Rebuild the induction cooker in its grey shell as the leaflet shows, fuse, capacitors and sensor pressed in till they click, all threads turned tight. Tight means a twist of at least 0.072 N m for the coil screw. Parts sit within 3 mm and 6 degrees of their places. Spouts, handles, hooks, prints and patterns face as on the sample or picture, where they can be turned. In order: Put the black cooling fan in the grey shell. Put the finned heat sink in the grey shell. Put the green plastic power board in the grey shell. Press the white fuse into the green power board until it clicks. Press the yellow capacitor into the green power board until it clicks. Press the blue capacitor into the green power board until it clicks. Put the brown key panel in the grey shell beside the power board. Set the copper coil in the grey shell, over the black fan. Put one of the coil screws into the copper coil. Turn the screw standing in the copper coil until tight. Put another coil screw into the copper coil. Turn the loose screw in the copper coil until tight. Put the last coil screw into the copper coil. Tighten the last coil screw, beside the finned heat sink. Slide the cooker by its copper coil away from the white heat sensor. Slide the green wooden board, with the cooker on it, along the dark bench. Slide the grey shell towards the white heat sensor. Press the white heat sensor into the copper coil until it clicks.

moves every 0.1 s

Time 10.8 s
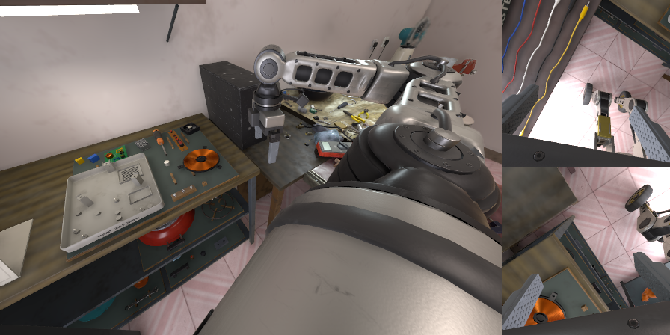C545 R508576349500600500528500404110e578528334 L382552227500600500561500579110e407487160 E448545

L500500501 B503500535
R501500500 B502500524
B501500512
R501500500 L500500501 B505500507
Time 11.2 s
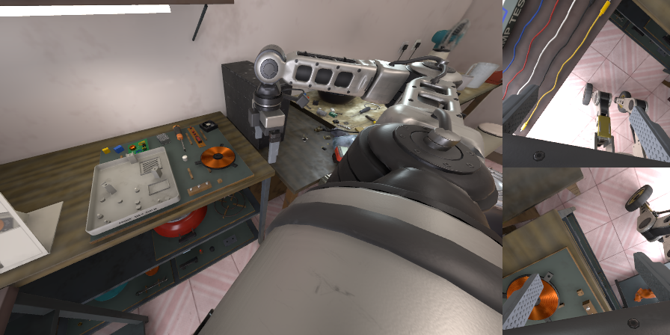C545 R508576349500600500528500404110e578528334 L382552227500600500561500579110e407487161 E448545

B515500514
B528501529
B541502543
B551502553
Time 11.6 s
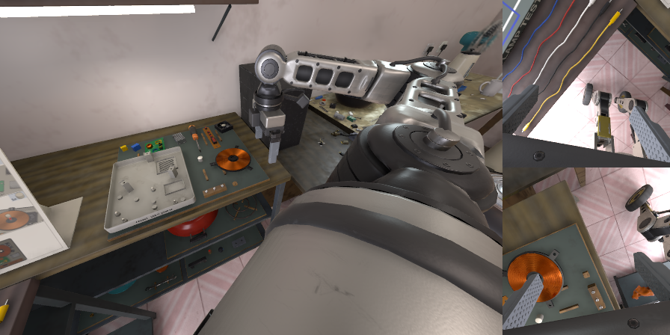C545 R508576349500600500528500404110e578528334 L382552228499600500561500579110e407486161 E448545

R498501501 L499501499 B557503559
B560503563
B561504564
B558503561
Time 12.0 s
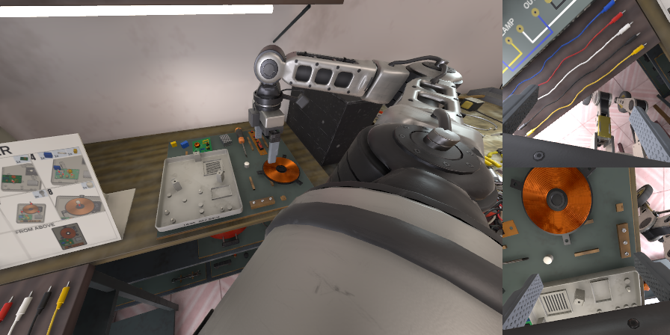C545 R508576349500600500528500404110e578528334 L382552227500600500561500579110e407487160 E448545

B552503554
R501499499 B543502546
L501499500 B532501535
B520501521
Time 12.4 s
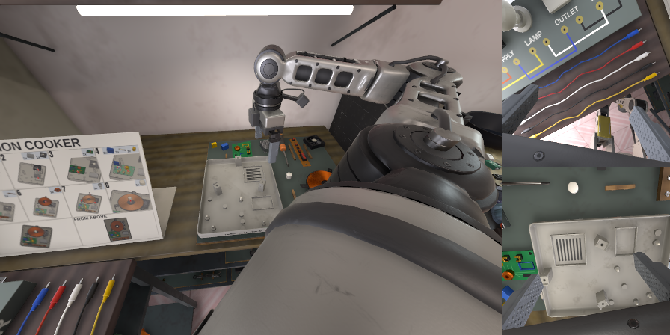C545 R509576349500600500528499404110e579528333 L382552227500600500561500579110e408487160 E448545

R502500499
R503500499 L501499500
hold
hold
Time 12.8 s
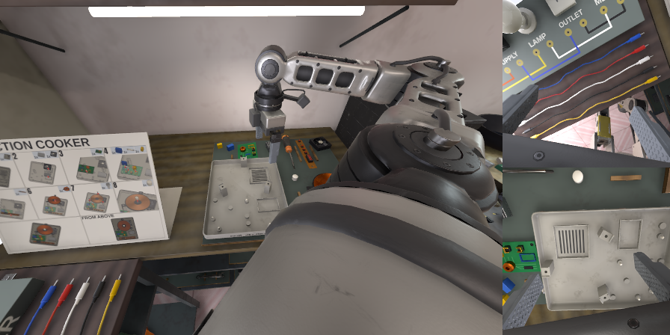C545 R509576349500600500528500404110e578528333 L382552228500600500561500579110e407486161 E448545

hold
hold
R500499500
hold
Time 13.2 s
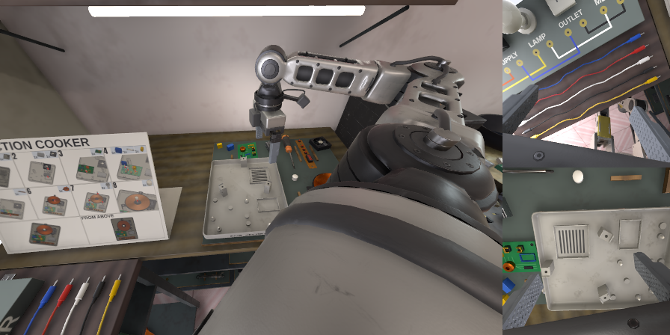C545 R509576349500600500528500404110e579528333 L382552228500600500561500579110e407486161 E448545

hold
hold
R506505505
R514511511
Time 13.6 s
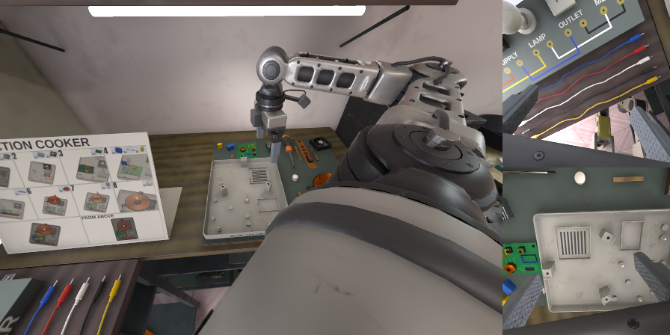C545 R510576350500600500528500404110e579528333 L382552228500600500561500579110e407486161 E448545

R526516521500499500500
R536518530500499500487
R542518535500499500500
R544517537500499500483
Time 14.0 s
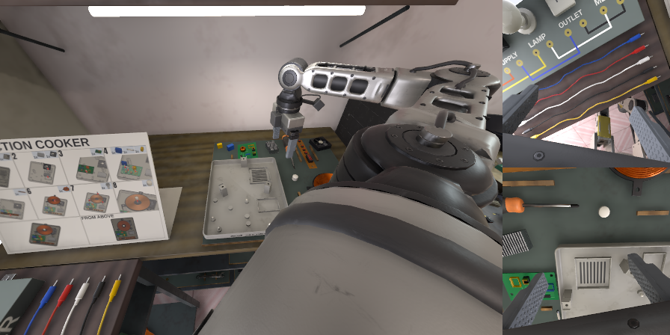C545 R526585364500600499530499404084e586528326 L382552228500600500561500579110e407486161 E448545

R545515537501499500500e509501490
R546514538501499500500e506503493
R546512538e502503498 Le500501500
R546511538500499500500
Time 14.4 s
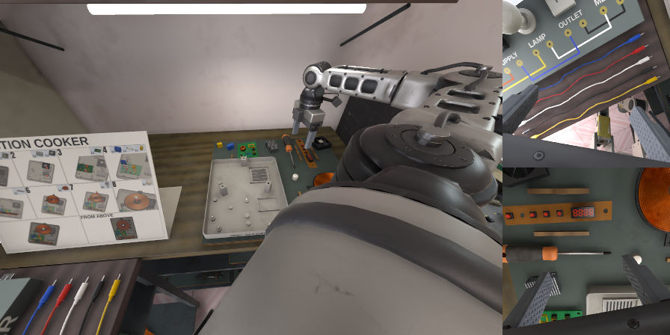C545 R547590381499600499531499405084e589528323 L382551228500600500561500579110e407486161 E448545

R545511538501498500500
R545512538501498499500
R545512539
R543513538500499500500
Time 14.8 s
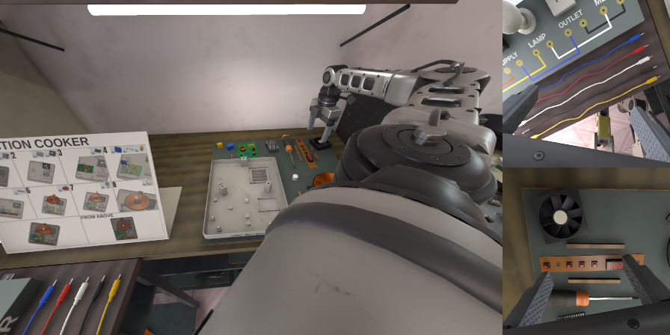C545 R567596398500600499533499405084e584528328 L382551228500600500561500579110e407486161 E448545

R536518531
R527522524
R514520515501499499500
R504515506
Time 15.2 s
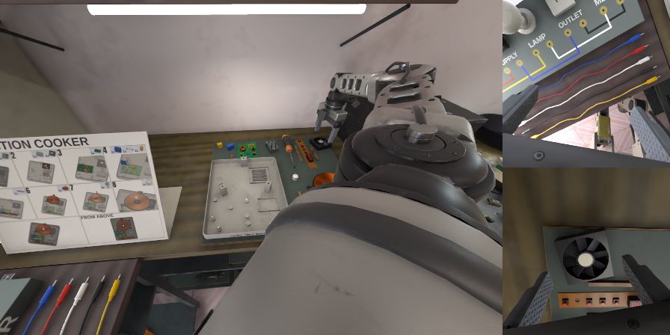C545 R577603406500600499534499406084e574530337 L382551228500600500561500579110e407486161 E448545

R500509501
hold
hold
hold
hold
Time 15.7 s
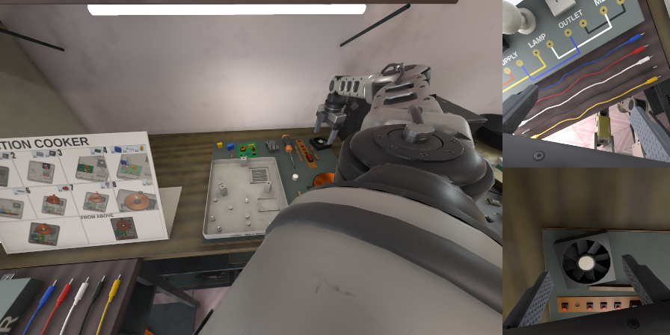C545 R577605407500600500534500406084e573530338 L382551228500600500561500579110e407486161 E448545

R499509500
R499517500501501500500
R499517500
R500513500
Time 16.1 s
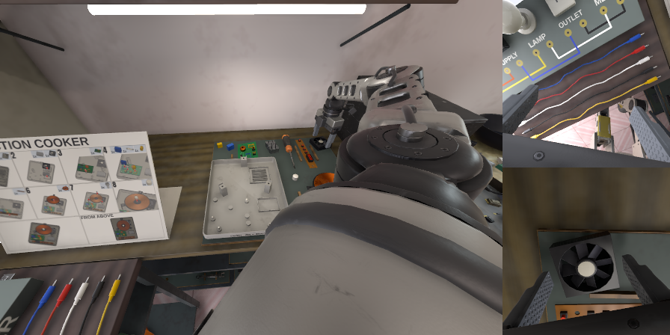C545 R577611407500600500533500406084e571531339 L382551228500600500561500579110e407486161 E448545

R500508500
hold
hold
R500499500500500500497
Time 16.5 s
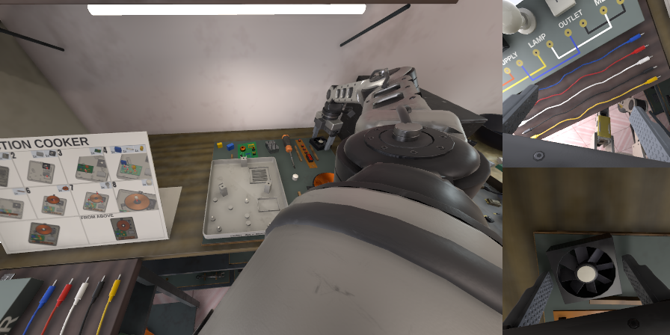C545 R577613407500600501533500406084e570532339 L382551228500600500561500579110e407486161 E448545

hold
R500500500500500500497
hold
R500500500500500500497
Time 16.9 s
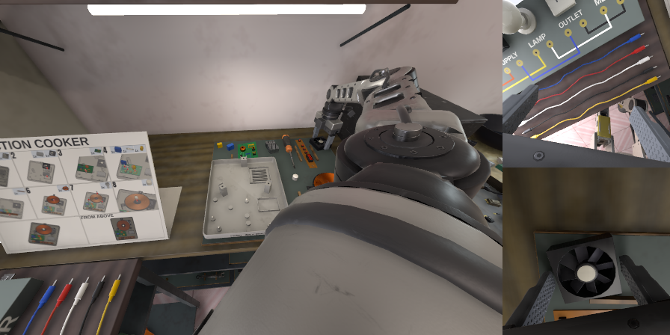C545 R577613407500600501533500406078e570532339 L382551228500600500561500579110e407486161 E448545

hold
R500500500500500500497
hold
R500500500500500500497
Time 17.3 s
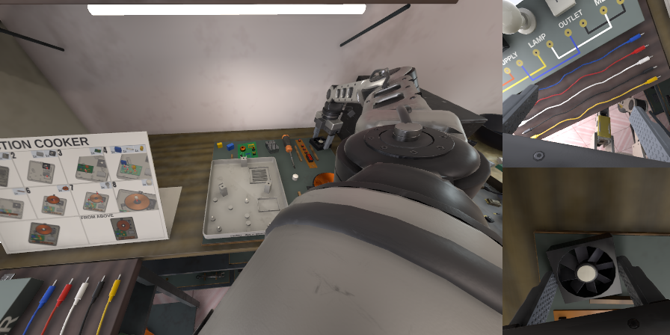C545 R577613407500600501533500406072e570532339 L382551228500600500561500579110e407486161 E448545

hold
R500500500500500500497
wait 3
R500491500
R500480499
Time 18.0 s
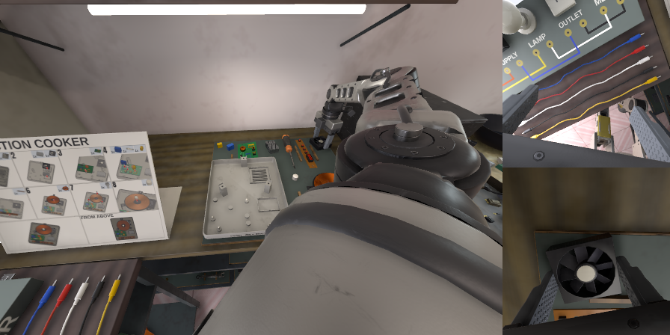C545 R577612406500600500533500406069e571531339 L382551228500600500561500579110e407486161 E448545

R496466497
R490458494499501501500
R477468485499503500500
R464485475500504500500e523500480 Le499500500
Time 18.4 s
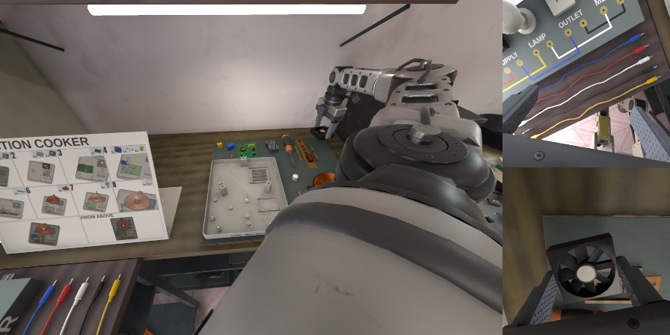C545 R572597403500600500531500405069e579528333 L382551228500600500561500579110e407486161 E448545

R456494469500504500500
R452499467500505500500
R451501466499505500500
R450501466499505501500
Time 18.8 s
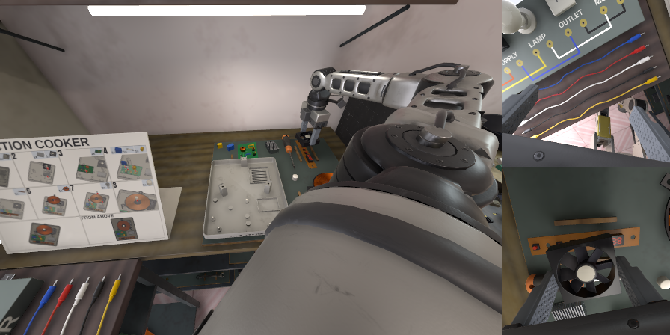C545 R554595391501600501525501403069e586529327 L382552228500600500561500579110e407487161 E448545

R450500465499505501500
R450500465499505501500
R451501465499505500500
R451501465499505500500
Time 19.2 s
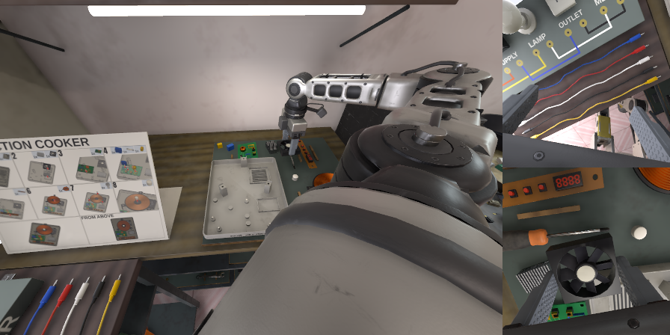C545 R530595374500600501517501401069e584528328 L382551228500600500561500579110e407487161 E448545

R450501466499504501500
R452502467499504501500
R460509472499504500500
R470519479499504500500
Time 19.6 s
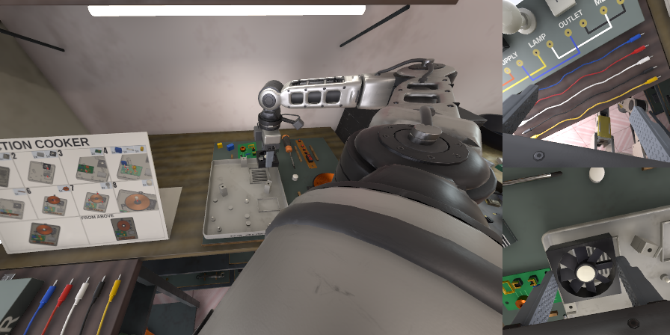C545 R512596361500600500511500401069e576528335 L382551228500600500561500579110e407487161 E448545

R483521488
R494517496
R500510500
hold
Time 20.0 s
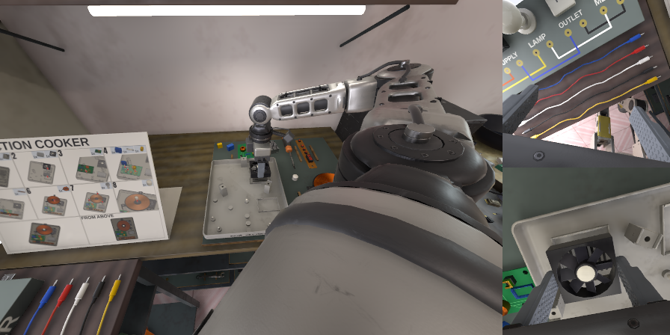C545 R506604357500600500509500400069e572529338 L382551228500600500561500579110e407487161 E448545

R500500500
hold
R500500500
R500505500
R500512500
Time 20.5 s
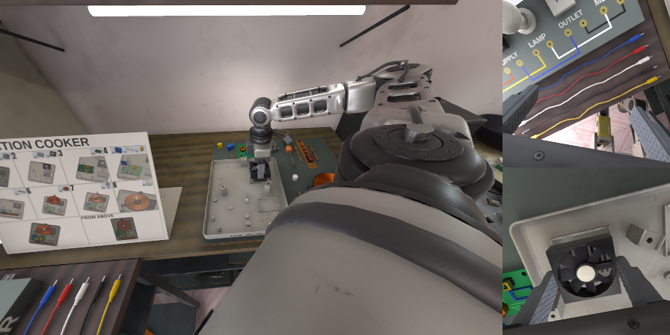C545 R505606357500600500509500400069e572529338 L382551228500600500561500579110e407487161 E448545

R500513500
R500510500
R500508500
R500506500
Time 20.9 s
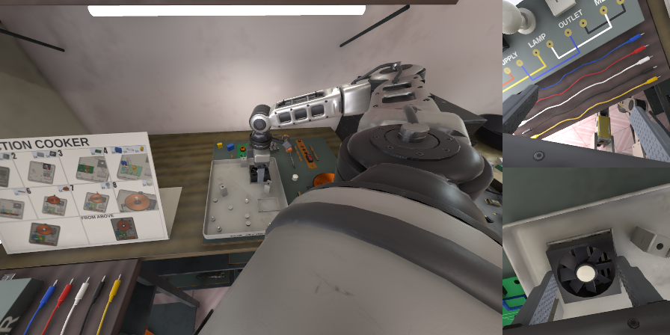C545 R506611357500600500509500400069e571530339 L382551228500600500561500579110e407487161 E448545

R500504500
hold
hold
R500500500500500500500
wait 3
R500500500500500500506
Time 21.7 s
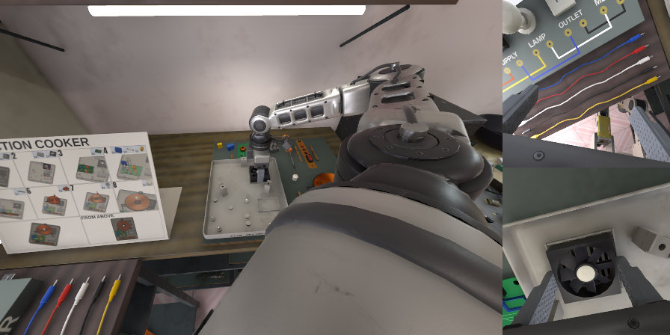C545 R505611357500600500509500400069e570530339 L382551228500600500561500579110e407487161 E448545

hold
hold
R500494500
R500485500
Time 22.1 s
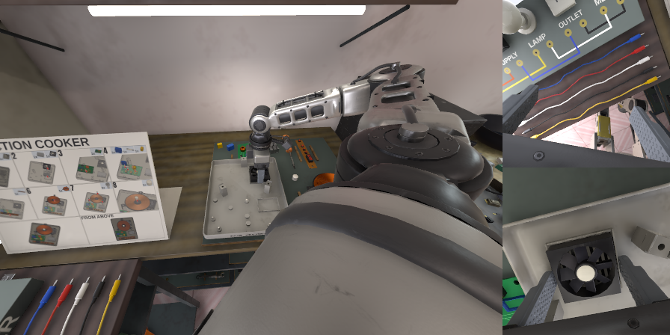C545 R506611357500600500509500400075e571530339 L382551228500600500561500579110e407487161 E448545

R503475507500499502500
R507467519499497504500
R513473535499494506500
R518488549499492509500
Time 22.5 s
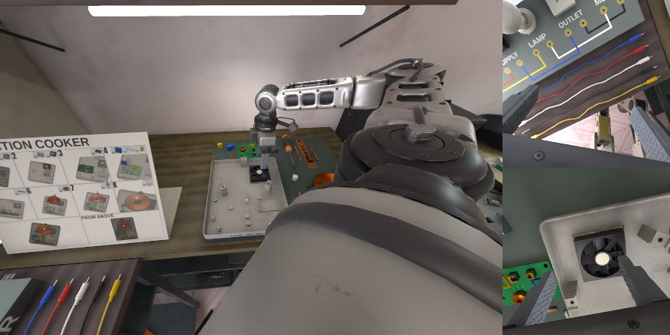C545 R509598366495600499513500401075e575528336 L382551228500600500561500579110e407487161 E448545

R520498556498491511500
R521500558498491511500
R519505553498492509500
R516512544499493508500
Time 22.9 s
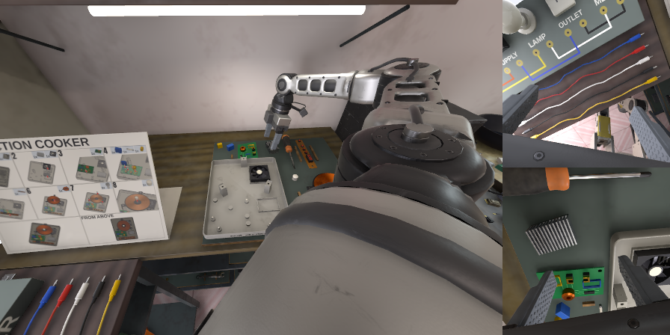C545 R517598390479598494526499403075e572529338 L382551228500600500561500579110e407487161 E448545

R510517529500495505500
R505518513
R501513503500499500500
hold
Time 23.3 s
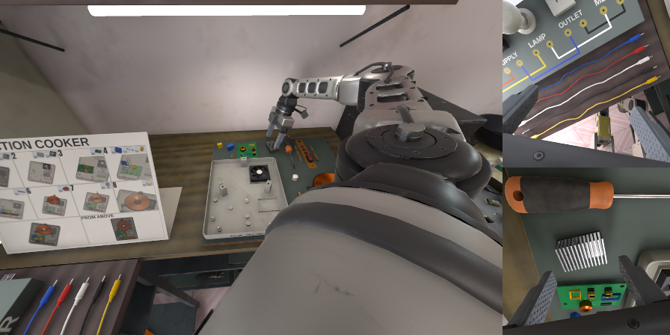C545 R520605398475596492530500405075e567531341 L382551228500600500561500579110e407487161 E448545

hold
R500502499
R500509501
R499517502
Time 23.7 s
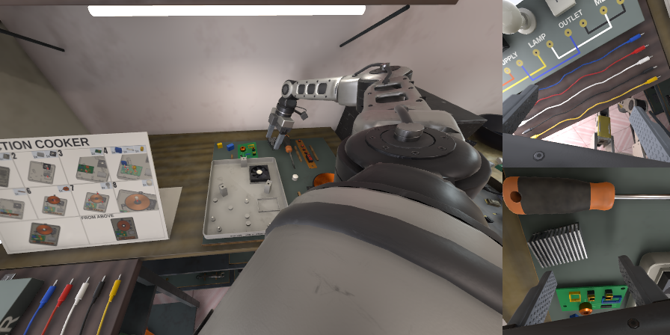C545 R520606398475596492530500405075e566531342 L382551228500600500561500579110e407487161 E448545

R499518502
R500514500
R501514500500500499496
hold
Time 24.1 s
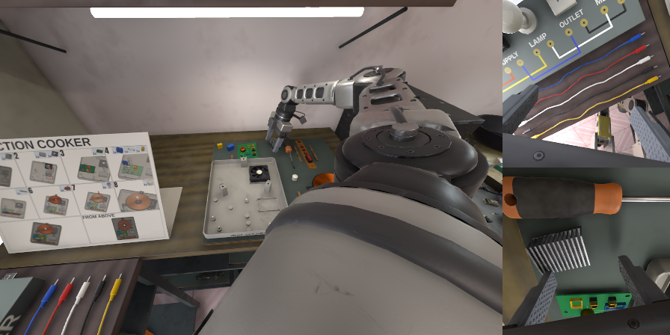C545 R520610399474596494530502405075e565532343 L382552228500600500561500579110e407487162 E448545

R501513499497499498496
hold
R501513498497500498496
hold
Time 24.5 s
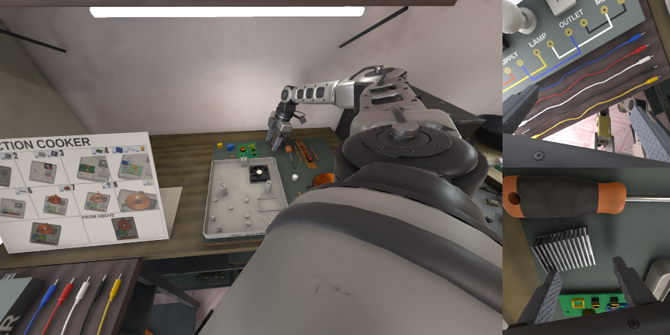C545 R520610400474596496530504405062e566532343 L382552228500600500561500579110e407487162 E448545

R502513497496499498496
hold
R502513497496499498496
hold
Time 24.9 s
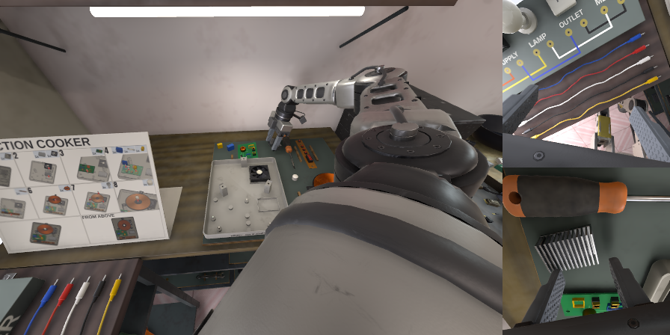C545 R520610400473596496530504405054e566532343 L382552228500600500561500579110e407487162 E448545

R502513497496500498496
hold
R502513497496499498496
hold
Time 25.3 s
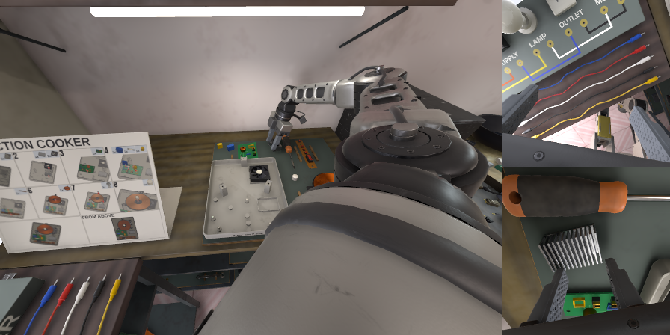C545 R519610400473596496530504405046e565532343 L382552228500600500561500579110e407487162 E448545

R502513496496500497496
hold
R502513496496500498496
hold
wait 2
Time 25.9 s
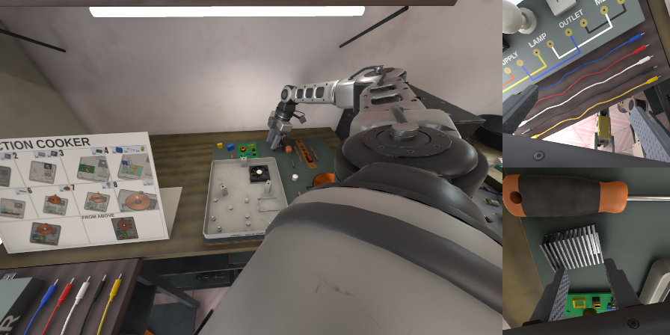C545 R519610400474596496530504405043e565532343 L382552228500600500561500579110e407487161 E448545

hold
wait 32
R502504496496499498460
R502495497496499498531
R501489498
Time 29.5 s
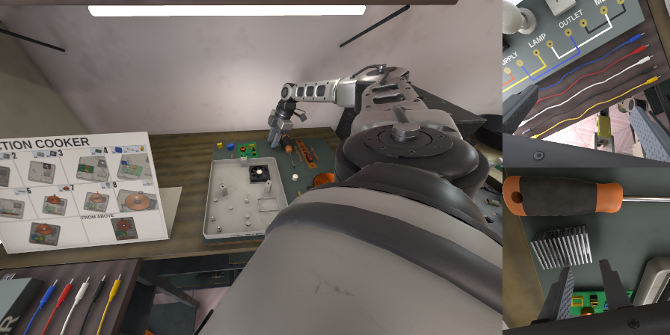C545 R520608398475597493531502405047e566532342 L382551228500600500561500579110e407487161 E448545

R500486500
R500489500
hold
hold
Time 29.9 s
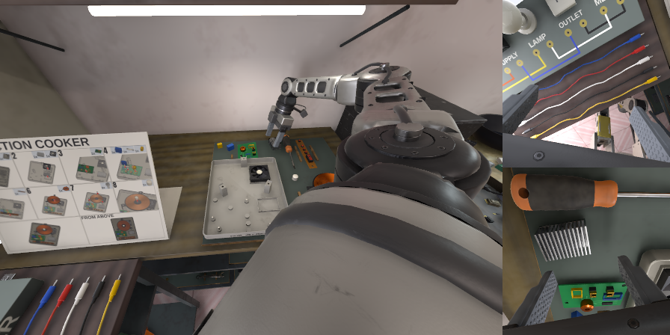C545 R520604399475597492531500405074e566531342 L382551228500600500561500579110e407487161 E448545

R500500500
R501500501500501500500
R504504507500503500500
R508509514500504500500
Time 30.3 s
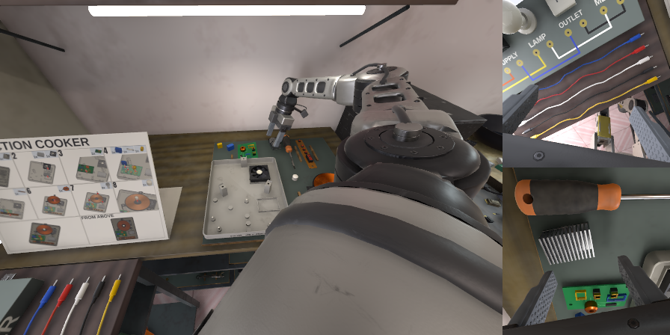C545 R520605400475597493529500404074e565532342 L382551228500600500561500579110e407487161 E448545

R509514515500504500500
R507517511500504500500e488503506
R503516506
R501511503
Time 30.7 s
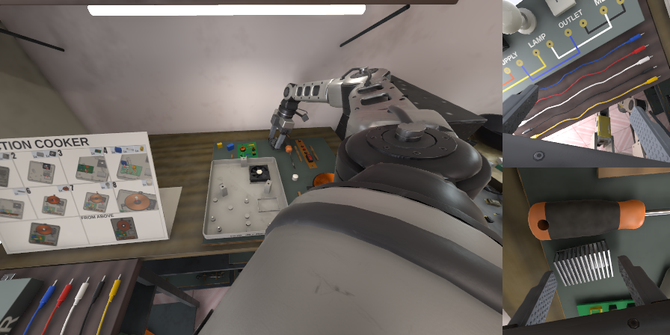C545 R523611405475596494524500403074e560533344 L382551228500600500561500579110e407487161 E448545

R501507500
hold
hold
R499500500500500500496
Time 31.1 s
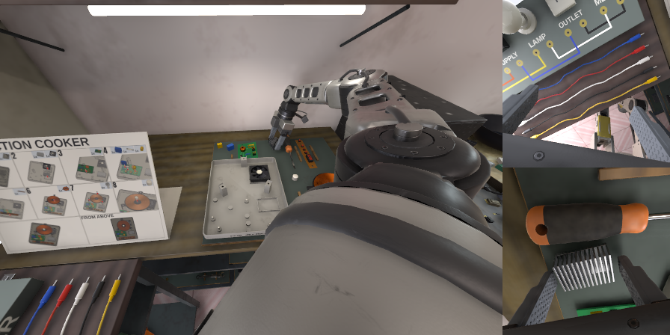C545 R523612405475597494524500403071e560534345 L382551228500600500561500579110e407487161 E448545

hold
R500500500500500500496
hold
R500500500500500500496
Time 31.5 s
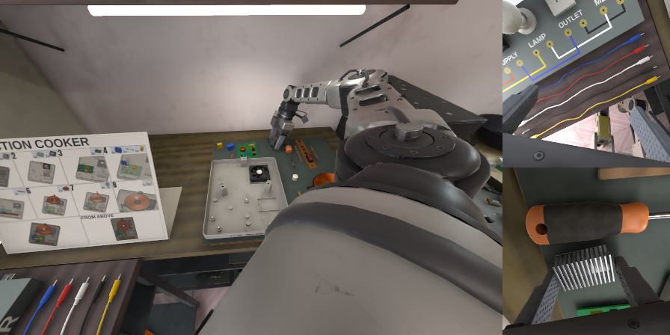C545 R523612405475597494524500403062e559534345 L382551228500600500561500579110e407487161 E448545

hold
R500500500500500500496
hold
R500501500500500500496
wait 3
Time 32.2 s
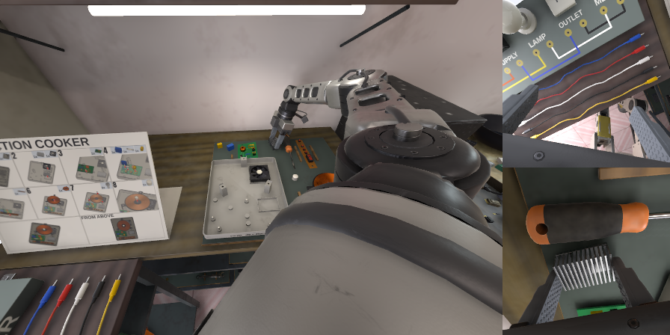C545 R523612405475597494524500403059e559534345 L382551228500600500561500579110e407487161 E448545

R500491500
R500478499
R499462494500497500500
R497455484500492500500
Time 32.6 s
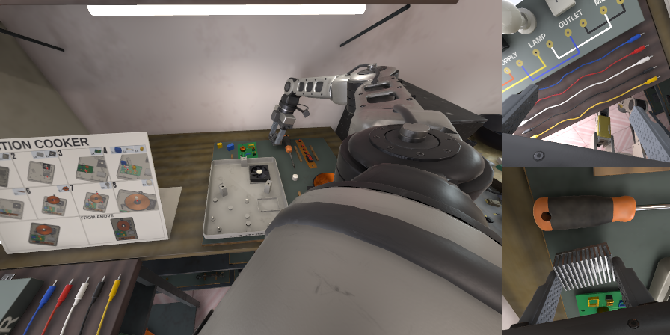C545 R523603404475597493526500403059e563531343 L382551228500600500561500579110e407487161 E448545

R494468464500482500500
R492487445500473500500
R490497437499469500500
R490500435499468500500
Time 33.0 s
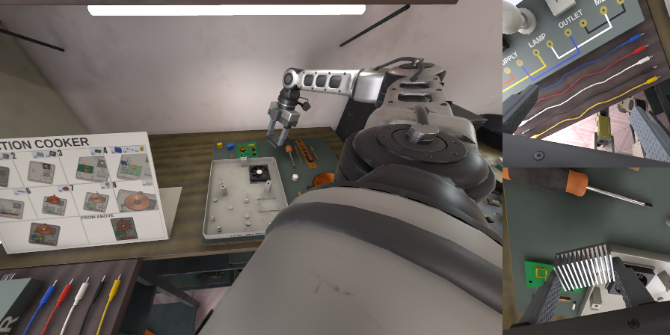C545 R521595386478597487553501415059e576528335 L382551228500600500561500579110e407487161 E448545

R490501435499468500500
R491501436499468500500
R491500436499467500500
R491501436499467500500
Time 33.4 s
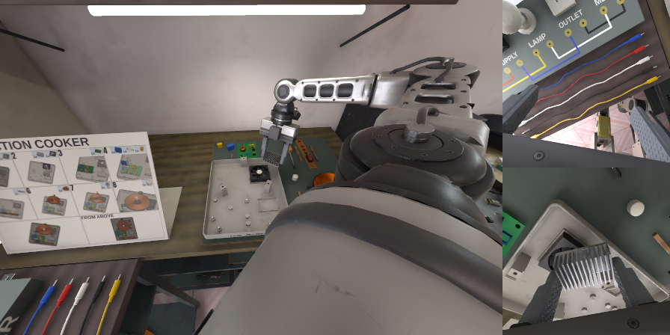C545 R516595355489597478590500456059e582527330 L382551228500600500561500579110e407487161 E448545

R491501436498468500500e503502498
R491502438498469500500e498503503
R492510448499474500500e494502507
R494519461499481500500
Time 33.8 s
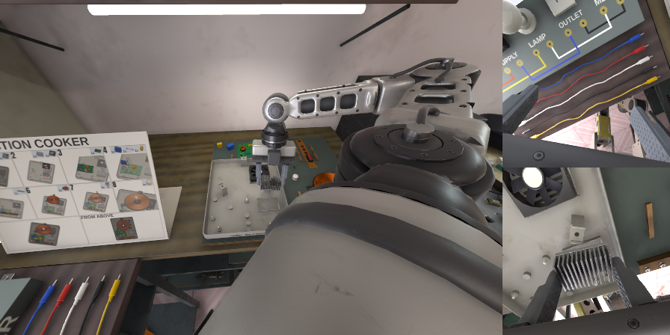C545 R513595332499597475600500495059e582527331 L382551228500600500561500579110e407487161 E448545

R497521478499489500500
R499517493
R500510499
hold
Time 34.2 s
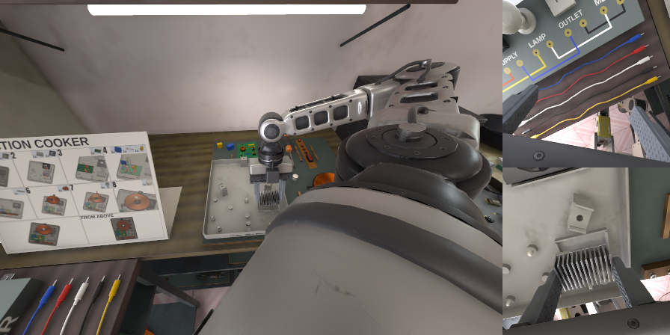C545 R512604324503597474600500509059e579528333 L382551228500600500561500579110e407487161 E448545

hold
hold
R501506501
R501513501500500501500
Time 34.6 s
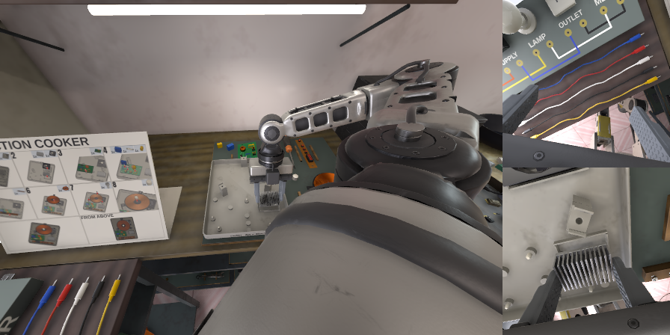C545 R512606324502597474600500509059e579528333 L382551228500600500561500579110e407487161 E448545

R500513500
R500509500
R500507500
R500506500
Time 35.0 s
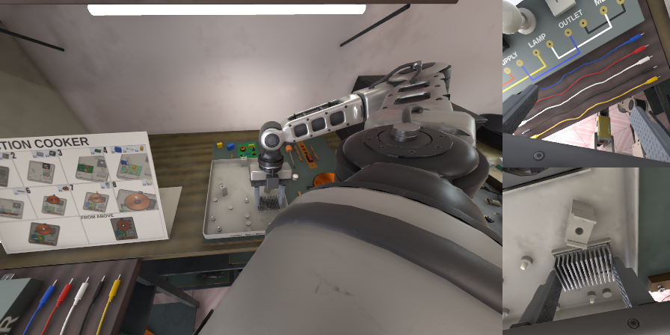C545 R512610324502597474600500509059e577528334 L382551228500600500561500579110e407487161 E448545

R500504500
hold
hold
R500500500
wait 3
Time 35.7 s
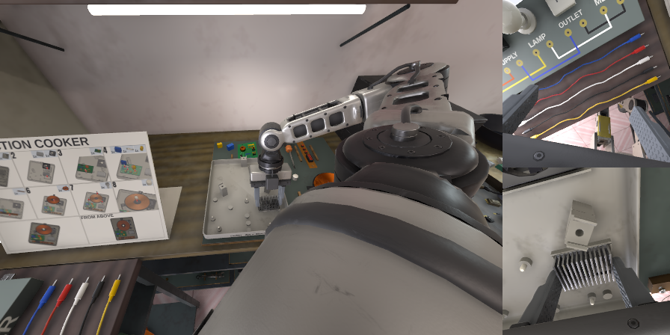C545 R512610324502597474600500509059e577529335 L382551228500600500561500579110e407487161 E448545

R500500500500500500510
R500500500500500500506
hold
hold
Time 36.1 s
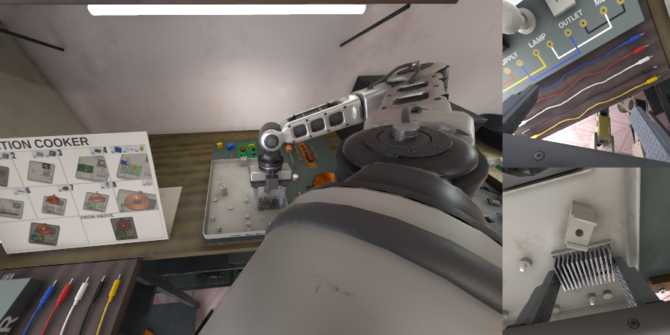C545 R512610324502597474600500509065e577529335 L382551228500600500561500579110e407487161 E448545

R500497500
R500488500
R498478505501500500500
R494471518502502500500
